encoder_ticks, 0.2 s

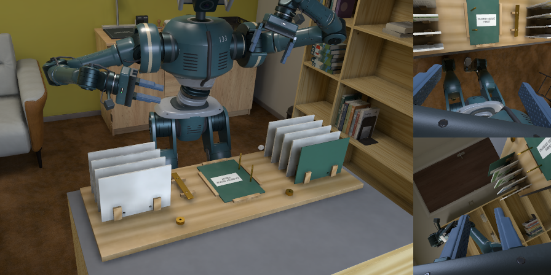R joints -18 74 27 120 -33 58 -142, 376 -240 1150, 26 94 -20, -25 -14 -96, 36. L joints 116 53 -69 117 -54 97 -113, 326 145 1245, 10 -34 -94, -17 -93 32, 110. Torso joints 421. Base. Camera 1456 -485 1609, -82 31 -48, 32 94 6
1849,2894,2353,3410,1667,2704,427,36,3369,2651,1263,3379,1430,3147,764,110,421,0,0,2048

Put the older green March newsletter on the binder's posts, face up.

1836,2784,2303,3443,1727,2614,451,36,3380,2709,1310,3402,1487,3152,749,110,421,0,0,2048
